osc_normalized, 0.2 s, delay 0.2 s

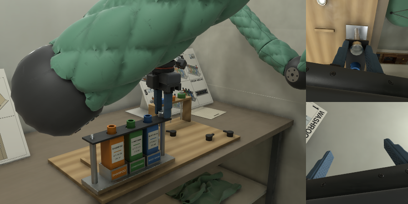R 937 -290 467, 60 76 -25, -18 44 88, 110. L 609 127 164, 0 0 -100, -98 19 0, 35. Base. Camera 7 753 444, 69 -67 -28, -70 -72 0

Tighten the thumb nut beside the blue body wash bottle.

[0.000, 0.000, 0.000, 0.000, 0.000, 0.000, -1.00, 0.000, 0.000, 0.000, 0.000, 0.000, 0.000, 0.91, 0.000, 0.000, 0.000]
